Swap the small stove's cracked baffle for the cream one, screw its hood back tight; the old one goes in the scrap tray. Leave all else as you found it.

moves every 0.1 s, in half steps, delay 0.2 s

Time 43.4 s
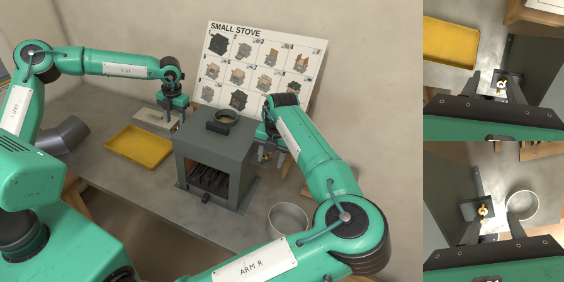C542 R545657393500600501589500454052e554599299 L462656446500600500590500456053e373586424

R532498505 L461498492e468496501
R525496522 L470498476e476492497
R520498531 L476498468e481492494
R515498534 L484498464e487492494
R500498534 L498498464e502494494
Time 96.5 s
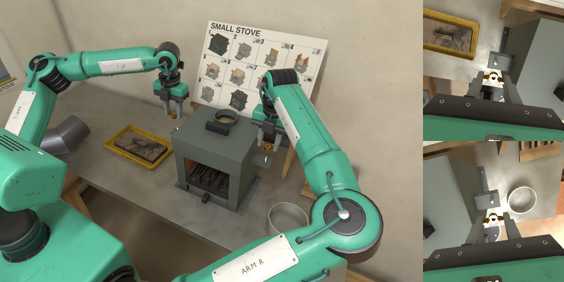C542 R541643399500600499589500455039e552601308 L465643438500600500590500456039e374600432

hold
hold
hold
R500510500 L498510499
R500524500 L498524499
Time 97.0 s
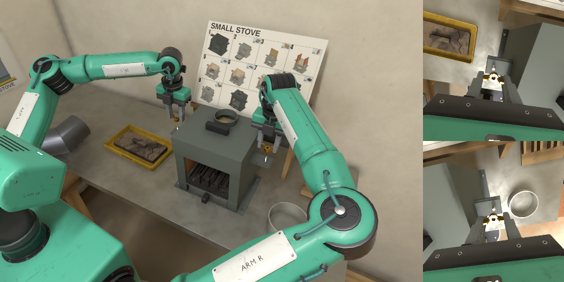C542 R541646400500600500589500455039e553603308 L466646438500600500590500456039e373601433

R500534500 L498534499
R498534499 L498534499
R498528499 L498528499
R498520499 L498520499
R496516499 L498516499
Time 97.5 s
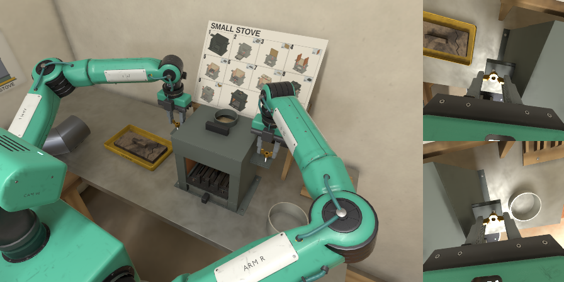C542 R541654400500600500589500454039e555606308 L466654439500600500590500456039e373605435

R496516499e499502502 L496516499
L496510499
R496502499
hold
hold
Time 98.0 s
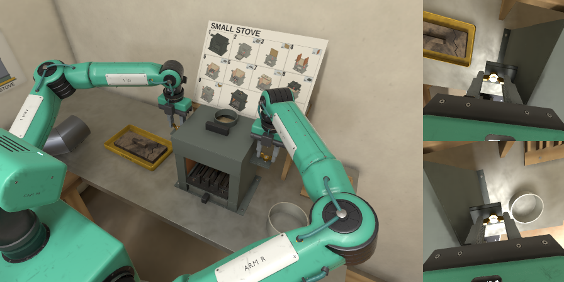C542 R542657400500600500589500454039e555606308 L466657439500600500590500456039e373606435

R496502499500500500513 L499502498500500500513
hold
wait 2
R503492509 L491494487
R512488529 L479488466
R526488525 L463488470e467488498
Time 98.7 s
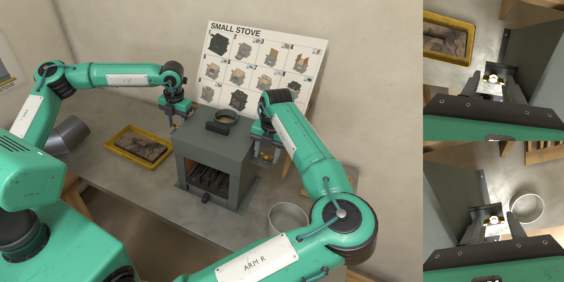C542 R541658400500600500589500454052e555607308 L466657438500600500590500456052e373606435

R544492494 L446490500e451494502
R549494469 L444492525e450506506
R541496462 L457496531e463510505
R519498464 L478500531
R500498465 L496500534
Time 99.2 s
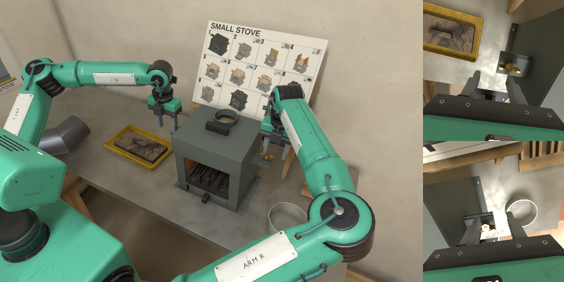C542 R551656400500600500589500454052e556608306 L455655438500600500590500456052e361605436

R486498464 L510500535
R480498463 L515498532
R471498472 L522498523
R464498489 L532498512
R460498507 L535500494
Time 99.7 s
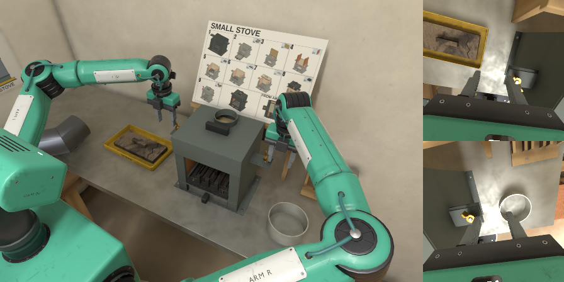C542 R550656392500600500589500454052e558608298 L456655446500600500590500456052e365607436

R465498519e489490528 L532500478
R477498528e487490536 L520500468
R494498534 L503498463
R509498534 L489498461
R515498534 L481498461
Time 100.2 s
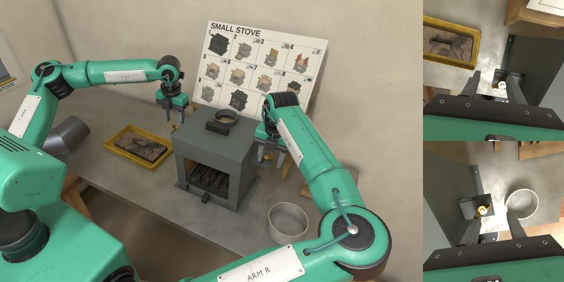C542 R543656395500600500589500454052e556607304 L463656443500600500590500456052e370606436

R524498524 L471498470e477494499
R533500510 L464498489e468496501
R536500492 L461498505e468502503
R532498478 L465498519e472508504
R521498467 L477498528
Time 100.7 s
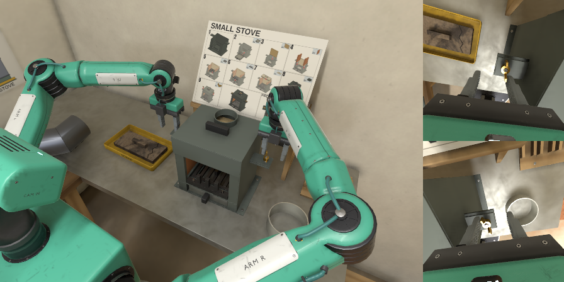C542 R549656401499600500589500455052e555608308 L457656437500600501590500456052e363605436

R503498461 L494498534
R487498460 L509500534
R481498461 L517500532
R471498470 L524498524
R464498487e497490497 L532498512
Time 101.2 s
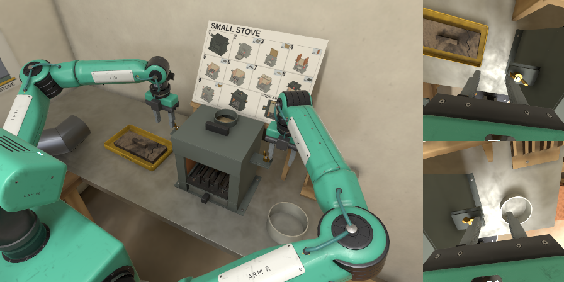C542 R551656394500600501589500454052e558609299 L455656445500600500590500456052e363607436

R460498507 L535500494
R463498520 L532500478
R474498530 L520500468
R494498534 L503498463
R509498534 L489498461e489490497
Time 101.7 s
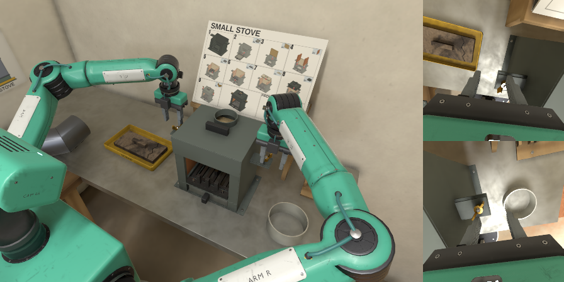C542 R543656394500600500589500454052e557607302 L463656445499600500590501456051e371607436

R517498532 L479498460
R524498524 L471498470
R533498510 L464498487
R533498493 L461500505
R532498478 L463498518
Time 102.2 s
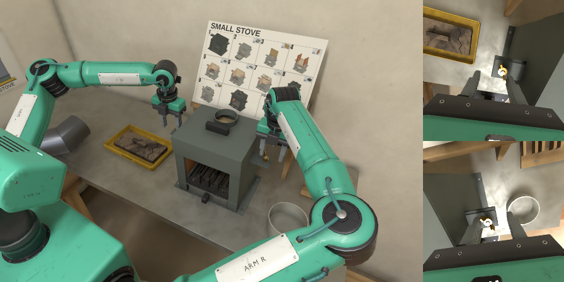C542 R547656401500600500589500455052e555608308 L459656437500600501590500456052e365605435

R521500467 L475498528
R503500461 L495498532
R487500460e507496471 L510500535
R481498461 L517500534
R473496471 L524498524
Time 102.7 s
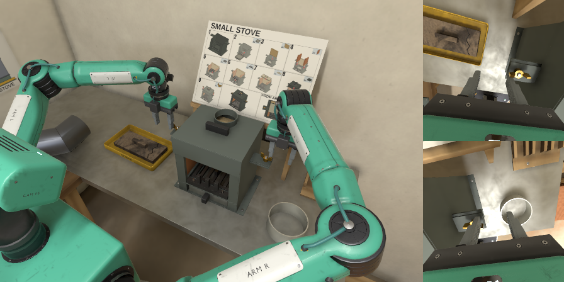C542 R552656396500600501589500454053e558609301 L454656443500600500590500456052e362607436

R464498489 L533498510
R460498507 L535500494
R463498520 L531500480
R474498530 L520500468
R494498534 L503498463e504492495
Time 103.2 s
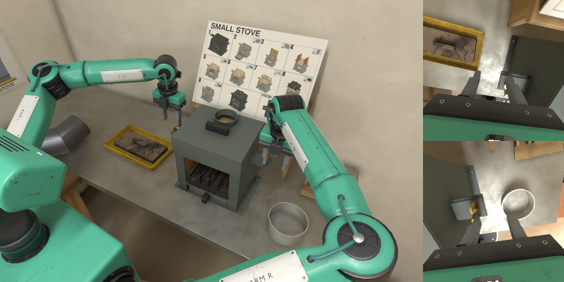C542 R545656392500600500589500454051e557607300 L461656446499600500590501456051e370607436

R510498535 L489498461e490492497
R517498532 L481498461e484494499
R524498524 L471498470
R533498510 L464498489
R534500491 L461498505
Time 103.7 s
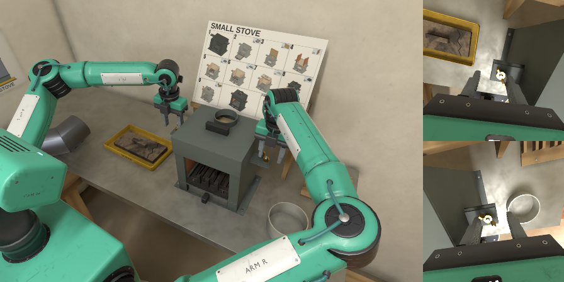C542 R546656401500600500589500455052e555608308 L461656437500600501590500456052e367605436

R530500478e506502481 L463498518
R521498467 L477498528
R503498461 L494498534
R488498463 L510500535
R481498461 L517500534
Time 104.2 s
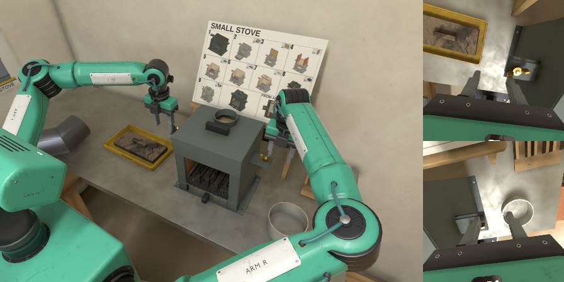C542 R552657397500600500589500454052e557608303 L453656441500600500590500456052e361607436

R471498470 L523498526
R462498486 L530498511
R460498507 L535500494e539496495
R464498521 L532500478e535494494
R477498528 L520500468e522494496
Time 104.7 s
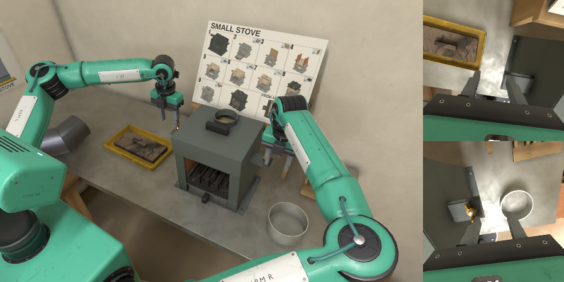C542 R547657391500600500589500454051e558608299 L460656447500600500590500456051e368607436

R494498534 L503498463
R509498534 L489498461
R515498532 L479498460
R520498525 L476498470
R523498515 L474498484
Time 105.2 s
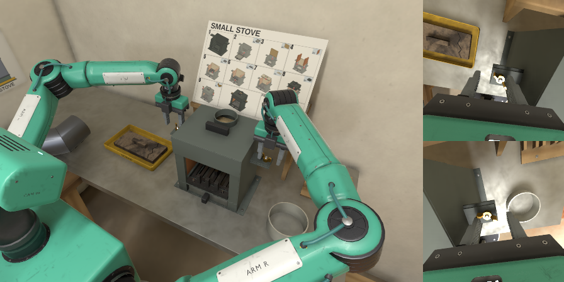C542 R544657399500600500589500455052e556608307 L462657439500600501590500457052e368606436

R509500505 L489500495
R482504499 L515504500
R462508493e496494501 L534508504
R462508486 L534510510
R473506486 L522508511
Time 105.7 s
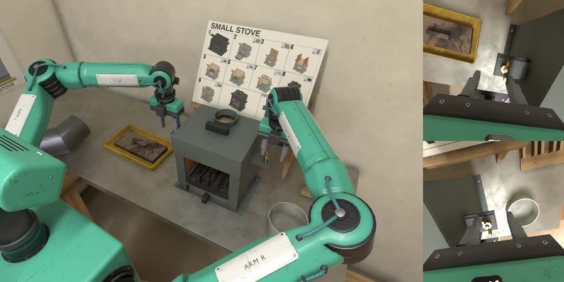C542 R545658402500600500589500454052e555608309 L461657437500600500590500456052e369606436

hold
hold
hold
L498498499
hold
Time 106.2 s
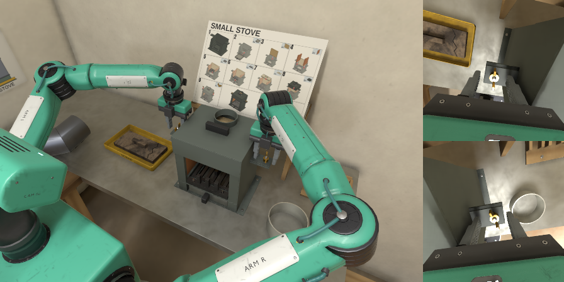C542 R541659400500600500589500454052e555607307 L465659438500600500590500456052e372607436

R501500498 L500498500
R502500499 L500500500500494500500
R502500499 L500500500500458500500e504488495
L498498499500420500500
L498496499501402498500
L496498499501398498500e503480490
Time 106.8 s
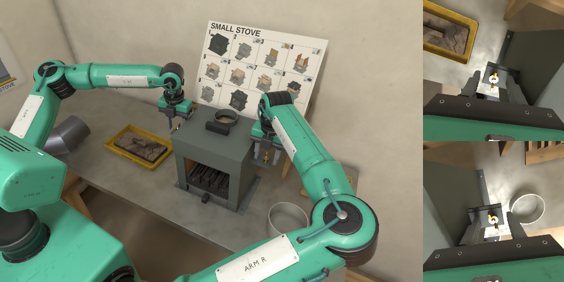C542 R542659400500600500589500454052e555607307 L466659439500600500599500484052e373605435

L498498499502398501500
L499498498502398501500
L499498498500398500500e506478487
L496500499500396500500
L498498499502396501500
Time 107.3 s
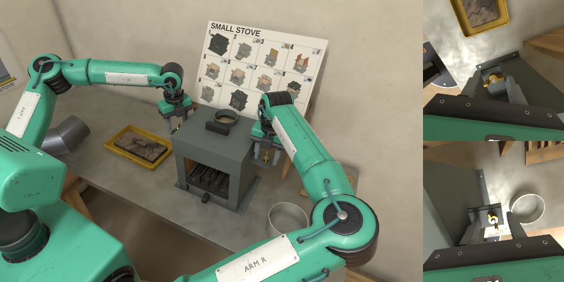C542 R542659400500600500589500454052e555607307 L466659439500600500578500562052e373600432

L498498499502398501500e507474485
L498498499502398499500
L498498499502398499500
L497498497500398500500e510476480
L498496499500404500500
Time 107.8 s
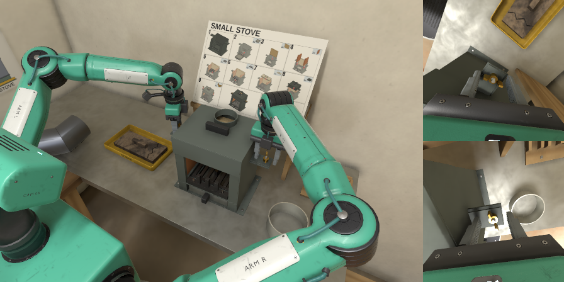C542 R542659400500600500589500454052e555607307 L466659439500600500487500599052e374592428

L498498499500438500500
L498498499502476501500
hold
R498498499500500500460 L498498499500500500460
R498498499500500500460 L496498499500500500460
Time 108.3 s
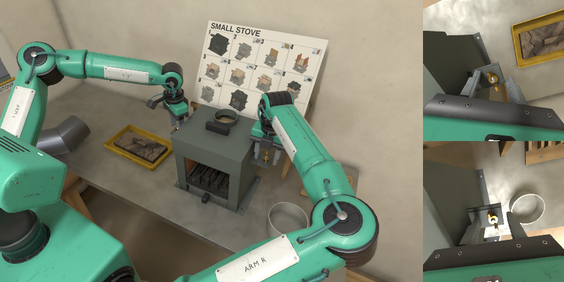C542 R542659400500600500589500454052e555608307 L466659439500600500444500583052e375588424

R498498499500500500460 L496498499501502498461
R499498498501500498469
R499498498 L498498501500500500500
R499498498500500500500
R499498498500506500500 L498498501500506500500
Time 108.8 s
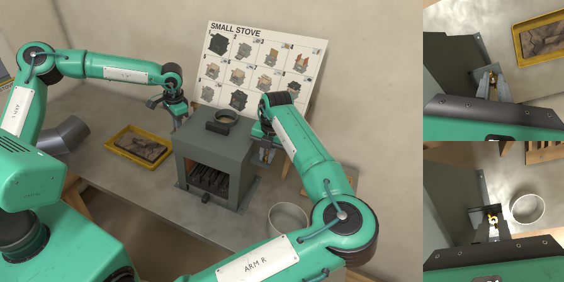C542 R542659400500600500589500454016e555608307 L466659439500600500444500583016e375588425

R499498498500542500500 L498498501500540500500
R499498498500580500500e493486504 L498498499500578500500e499524518
R498498499500602500500 L498498499498598499500
R499496498500606500500 L498498499498602499500
R501496498500606500500e490482505 L498498499498600499500e499530518
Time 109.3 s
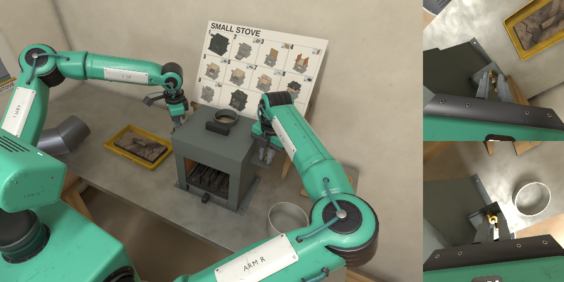C542 R541659400500600500558500419016e555605307 L466659439500600500487500599016e374592427

R501496498500604500500 L498498499498600499500
R501496498501606498500 L499498498500600500500
R501496496501606498500e486478504 L499498498498600499500e502528515
R501496496500606500500 L499498498498600499500
R499496496500604500500e486476506 L497498497498600499500
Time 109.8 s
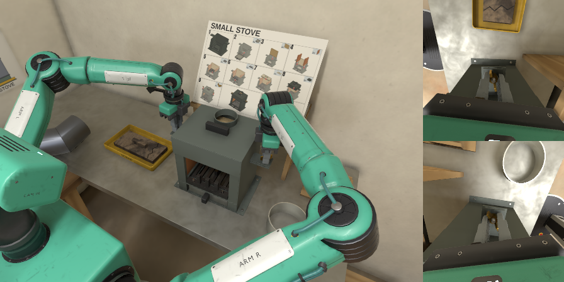C542 R541660400500600500477500403016e553602307 L466659439500600501564500577016e373598431

R499496496498604499500 L497498497500602500500
R499496496498606499500e494494506 L497498497500602500500
R499496496498606499500 L497498497498602501500
R499496496500606500500e496498505 L497498497498596501500e506522508
R497496495500608500500e501504504 L497498497500564500500
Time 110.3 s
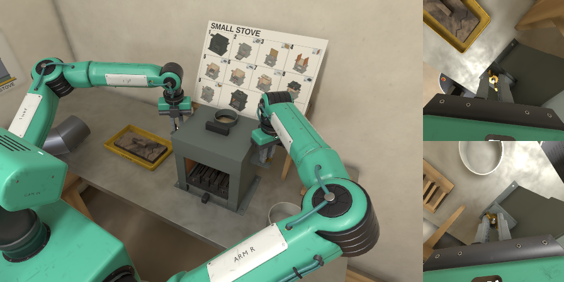C542 R542660400500600500405500470016e550597307 L466659439500600500599500490017e372605435

R499496496500600500500 L497498497499530502500
R499496498500566500500
R499496498500530500500
hold
hold
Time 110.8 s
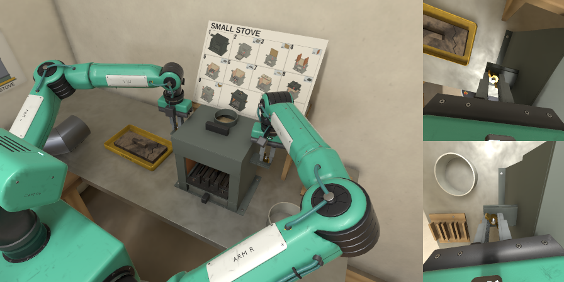C542 R542660400500600500405500532017e550596307 L466659439500600500593500464017e373606435

R499496498500508500535 L497498497500506500535
hold
hold
hold
R498496499 L498496499
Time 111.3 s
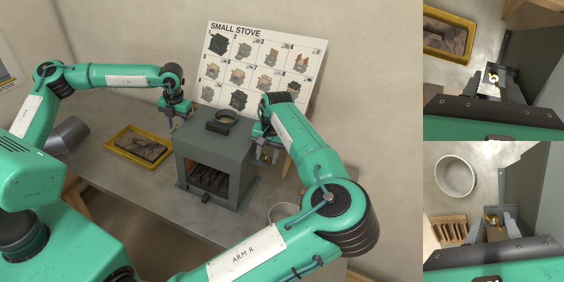C542 R542659400500600500406500535052e550596307 L466659439501600500593500462052e372606435

R496478499 L498478499
R497454497 L498454499
R499426496 L497428497500500500500
R503412490 L489412497
R508408475 L473408494
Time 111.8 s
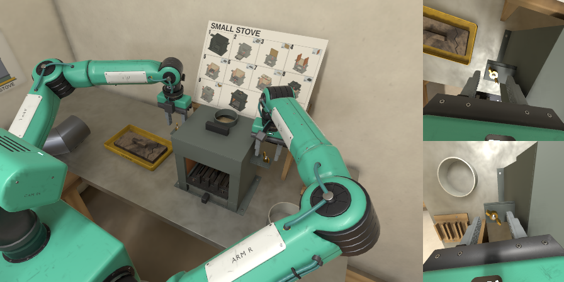C542 R542653400500600500407500536052e549594306 L466653439500600500592500462052e373605435

R515414458 L453414488e469464486
R522424442 L438426485e453468488
R524434436 L432434484e447476490
R521450446 L443450487e458486494
R514466462 L461466490e473490494
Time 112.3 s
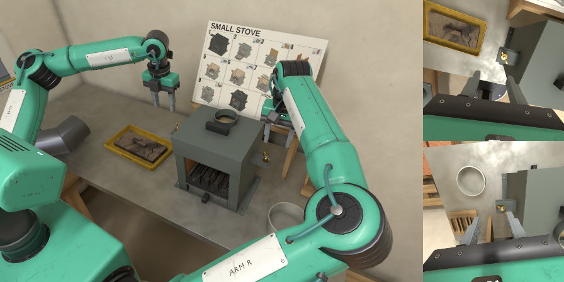C542 R546630388500600501407500536052e548588295 L454630436501600500592500462052e363595430

R508484481 L480484496
hold
hold
L497500497
hold
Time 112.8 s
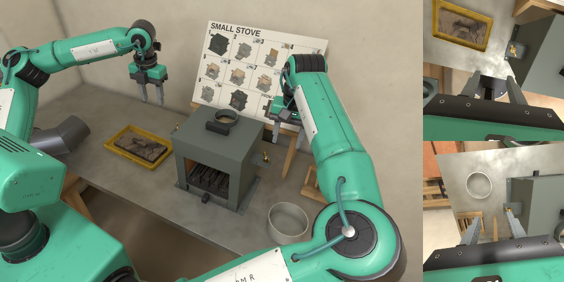C542 R549626384500600500407500536052e548588291 L449625435500600500592500462052e358593429

hold
hold
hold
hold
hold
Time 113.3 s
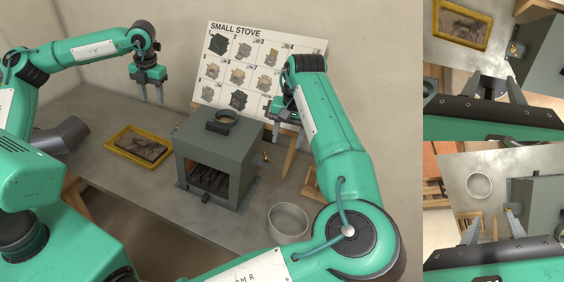C542 R549626384500600500407500536052e548588291 L448625435500600500592500462052e358593429

hold
hold
hold
hold
hold
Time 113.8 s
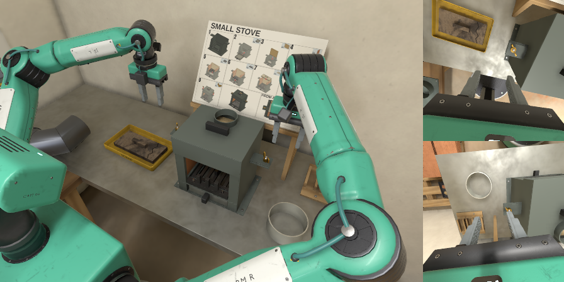C542 R549626384500600500407500536052e548588291 L448625435500600500592500462052e358593429

done
